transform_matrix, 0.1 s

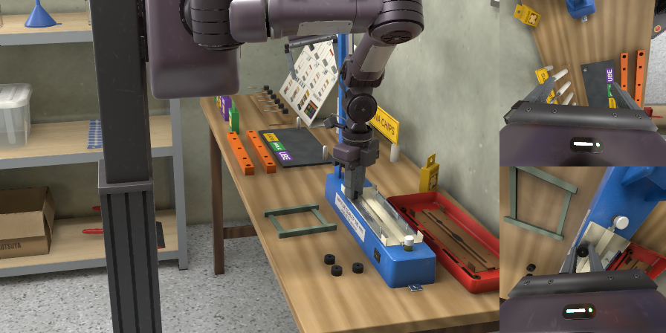R 403 -50 83, 0 0 -100, 86 51 0, 21. L 412 304 280, 19 -11 -98, -94 27 -22, 110. Base. Camera -105 -1372 726, 18 91 -38, 98 -20 -1
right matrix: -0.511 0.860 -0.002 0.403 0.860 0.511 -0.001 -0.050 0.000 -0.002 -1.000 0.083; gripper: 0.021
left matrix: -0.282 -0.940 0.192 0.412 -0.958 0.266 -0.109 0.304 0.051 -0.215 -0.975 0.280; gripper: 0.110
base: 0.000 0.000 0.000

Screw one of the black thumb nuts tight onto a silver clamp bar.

right matrix: -0.021 1.000 -0.003 0.403 1.000 0.021 0.000 -0.049 0.000 -0.003 -1.000 0.084; gripper: 0.000
left matrix: -0.282 -0.940 0.193 0.412 -0.958 0.265 -0.109 0.304 0.051 -0.215 -0.975 0.280
